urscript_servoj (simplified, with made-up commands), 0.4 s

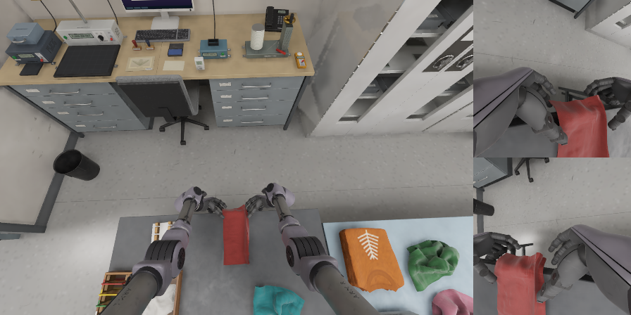R joints 18 -4 37 38 -63 17, 363 -65 778, -51 76 -40, 62 0 -79, 63, tips 10 -9 123, 24 80 125, 5 57 125, -11 41 66, -27 38 59. L joints 19 -4 34 43 -60 16, 363 61 775, -47 -80 -37, -62 0 79, 63, tips 10 9 123, 23 -80 125, 5 -57 125, -11 -40 66, -27 -37 59. Torso joints 663. Base. Camera 220 -2 1753, 41 -1 -91, -3 -100 0
right: servoj([0.3141, -0.0772, 0.6430, 0.6675, -1.0912, 0.2971])
right: rq_move(88)
right: set_thumb([0.010, -0.009, 0.123])
right: set_index([0.024, 0.080, 0.125])
right: set_middle([0.005, 0.057, 0.125])
right: set_ring([-0.011, 0.041, 0.066])
right: set_little([-0.027, 0.038, 0.059])
left: servoj([0.3277, -0.0676, 0.5890, 0.7442, -1.0498, 0.2746])
left: rq_move(89)
left: set_thumb([0.010, 0.009, 0.123])
left: set_index([0.023, -0.080, 0.125])
left: set_middle([0.005, -0.057, 0.125])
left: set_ring([-0.011, -0.040, 0.066])
left: set_little([-0.027, -0.037, 0.059])
set_torso([0.663])
set_base([0.000, 0.000, 0.0000])

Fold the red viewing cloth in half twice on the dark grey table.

right: servoj([0.2899, -0.1084, 0.6863, 0.6303, -1.0930, 0.3320])
right: set_thumb([0.010, -0.009, 0.124])
right: set_index([0.024, 0.081, 0.125])
right: set_middle([0.005, 0.058, 0.125])
left: servoj([0.3048, -0.1046, 0.6294, 0.7017, -1.0430, 0.3139])
left: rq_move(87)
left: set_thumb([0.010, 0.010, 0.123])
left: set_index([0.024, -0.080, 0.125])
left: set_ring([-0.012, -0.040, 0.065])
